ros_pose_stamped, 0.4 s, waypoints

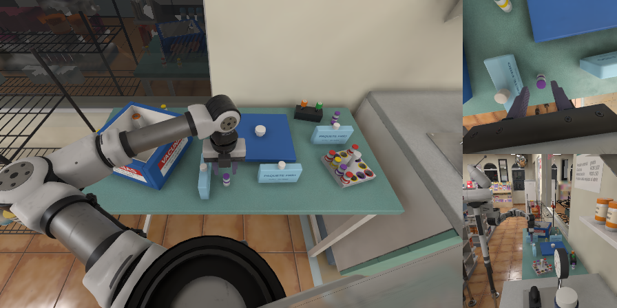R 579 -96 80, 0 0 -100, -24 -97 0, 44. Base. Head -16 52. Camera 242 -20 599, 59 -17 -79, -27 -96 0
pose: {position: {x: 0.5795, y: -0.0958, z: 0.0805}, orientation: {x: 0.993, y: -0.119, z: 0.000, w: 0.001}}
gripper: {position: 0.0436}
base: {forward: 0.0000, left: 0.0000, turn_left: 0.000}
head: {pan: -0.275, tilt: 0.905}

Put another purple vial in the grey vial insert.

pose: {position: {x: 0.5759, y: -0.0982, z: 0.0505}, orientation: {x: 0.993, y: -0.119, z: 0.000, w: 0.001}}
